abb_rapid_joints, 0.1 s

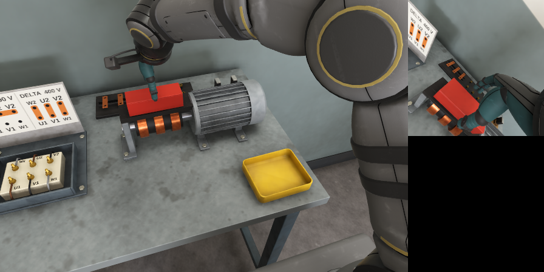R joints -17 27 11 85 -33 38 47, 572 199 981, 0 0 -100, 100 -2 0, 66, tips 13 0 104, 20 79 106, 5 79 105. Torso joints 514. Base. Camera 42 239 1356, 66 -20 -72, -30 -95 -1
MoveAbsJ [-16.6,26.9,10.7,85.5,-33.1,38.3,46.8], vmax, fine, tool0;
g_MoveTo 66.1;
Set_thumb [12.6,0.1,104.5];
Set_index [19.7,78.9,105.6];
Set_middle [5.3,78.6,105.3];
Set_torso [514.2];
Set_base [0.0,0.0,0.0];

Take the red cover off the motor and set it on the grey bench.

MoveAbsJ [-17.7,29.0,9.2,86.6,-35.0,35.1,49.3], vmax, fine, tool0;
g_MoveTo 66.5;
Set_thumb [12.7,-0.3,104.4];
Set_index [19.6,79.1,105.6];
Set_middle [5.2,78.5,105.3];
Set_base [-0.1,-0.1,0.0];
